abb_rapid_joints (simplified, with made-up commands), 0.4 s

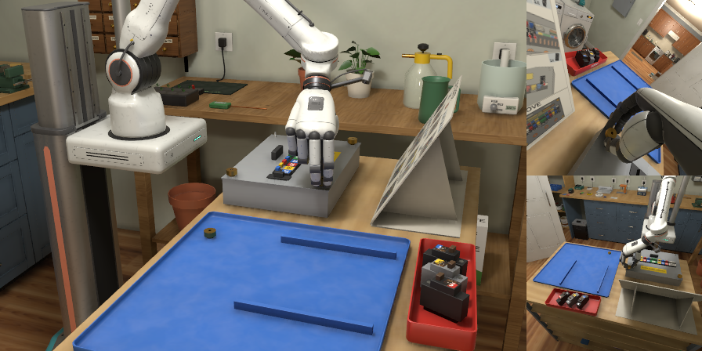R joints 3 25 105 -65 60 93, 630 -155 98, 1 0 -100, 17 -98 0, 17, tips 21 47 176, 34 85 177, 9 85 177, -15 61 79, -31 60 72. Torso joints 578. Base. Camera 950 -1407 599, -32 87 -36, 94 34 -2
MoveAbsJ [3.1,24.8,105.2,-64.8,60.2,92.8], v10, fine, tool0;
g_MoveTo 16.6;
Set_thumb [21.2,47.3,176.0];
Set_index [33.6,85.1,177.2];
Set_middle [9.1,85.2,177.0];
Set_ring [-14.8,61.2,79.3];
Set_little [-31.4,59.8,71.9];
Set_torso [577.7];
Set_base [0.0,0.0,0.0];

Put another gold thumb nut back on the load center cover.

MoveAbsJ [3.4,41.2,78.6,-61.6,101.5,102.4], v300, fine, tool0;
g_MoveTo 1.3;
Set_thumb [22.5,58.8,172.8];
Set_index [32.6,81.1,175.9];
Set_middle [9.2,82.1,175.8];
Set_ring [-15.1,61.7,78.8];
Set_little [-30.7,59.7,71.9];
Set_base [-0.1,-0.1,0.0];
